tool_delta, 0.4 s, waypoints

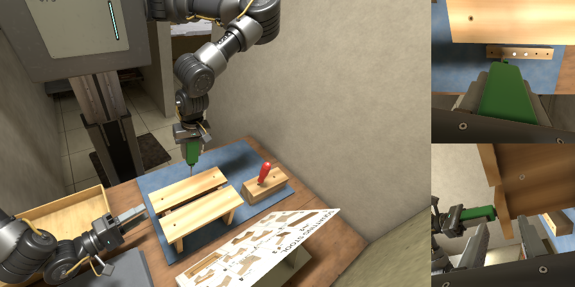R -169 578 298, 76 0 65, 0 100 0, 41. L -39 499 483, 0 100 0, -94 0 -33, 42. Base. Camera 723, 6 68 73, 100 -9 0

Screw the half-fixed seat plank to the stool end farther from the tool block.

R500500500 L499499519500500500490 B500500500
